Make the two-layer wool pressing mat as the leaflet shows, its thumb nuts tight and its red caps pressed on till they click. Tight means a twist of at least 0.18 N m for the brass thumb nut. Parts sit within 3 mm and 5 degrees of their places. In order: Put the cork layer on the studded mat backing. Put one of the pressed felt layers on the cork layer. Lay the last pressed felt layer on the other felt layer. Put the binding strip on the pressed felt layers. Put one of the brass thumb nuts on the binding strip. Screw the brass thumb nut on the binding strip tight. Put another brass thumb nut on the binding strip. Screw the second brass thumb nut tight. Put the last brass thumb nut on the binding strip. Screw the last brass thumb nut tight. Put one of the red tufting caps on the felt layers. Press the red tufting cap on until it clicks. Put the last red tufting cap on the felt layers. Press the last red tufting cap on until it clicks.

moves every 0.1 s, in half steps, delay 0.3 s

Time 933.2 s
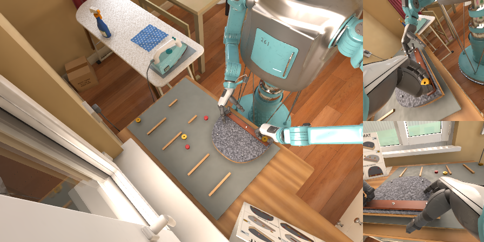C561 R535746387539570440414504450068t515488623i515598626m506544575e545724500 L568743354500600499571499429018t517470624i523439624m506436625e646662327

Ri497493501 L496498500500614500500t497483494i500505499e395504506
L496498502499614498500
Ri497493501 L496500502499614498500
Ri497493501 L497500503501612497500e412496520
Ri497493501 L495498504501612497500e418482522
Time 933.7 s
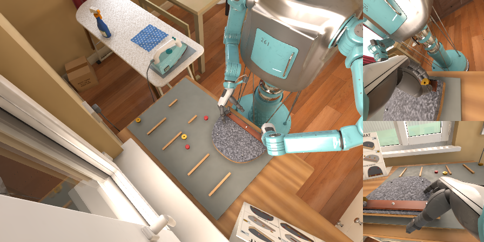C561 R535746387538570440414504450067t515488623i515597626m506544575e545724500 L569743353499600500485499401018t516470624i524439625m506436625e626667327

L495498502499614498500
L497498503499614498500e441482520
L497498503499614498500
L497498503499600498500t498491497i499503499m500505498
L497498503500574500500t500499500i500501500m500501500
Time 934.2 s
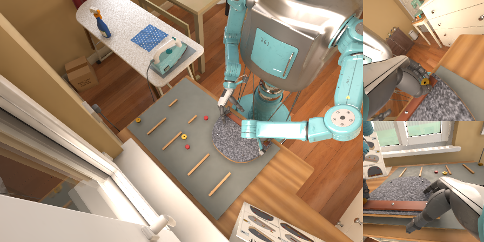C561 R535746387538570440414504450067t515488623i516596626m506544575e545724500 L568743353500600500408500460018t516470624i524439625m506435625e604665331

L499498503500538500500t500501500i500499500m500499500
L500498500500498500500t500501500i500498500m500499500e496494502
L500500500500458500500t500502500i500498500m500498500e504502498
L500500500500420500500t500502500i500498500m500498500
L501502502500398500500t500505500i500492500m500495500
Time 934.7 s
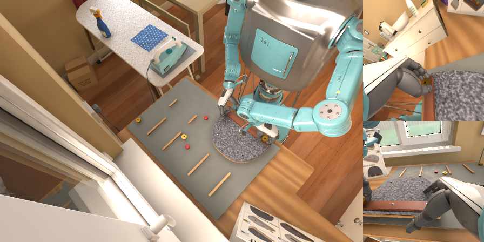C561 R535746387539570440414504450067t515488623i516596626m506544575e545724500 L568743353500600500405500532021t516471624i525438625m506434625e598661334

Ri497495501 L502502499500390500500t499505500i499492500e544516485
L502502499500390500500i499495500m500498500
L500500500501390502500e563504478
Ri497496500 L500500500501390502500
Ri497497500 L500500500501390502500
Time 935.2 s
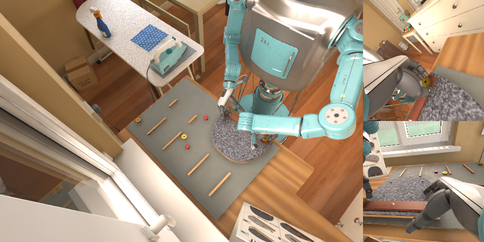C561 R535746387539570440414504450067t515488623i516596626m506544575e545724500 L568743354500600499407500463032t516476624i524430625m507428626e603664332

Ri496498499 L502502499501390502500e594502484
Ri496499499 L502500499501390502500
Ri496499499 L500500500501390502500
L499500503501390502500e594486499
L499500503501396502500
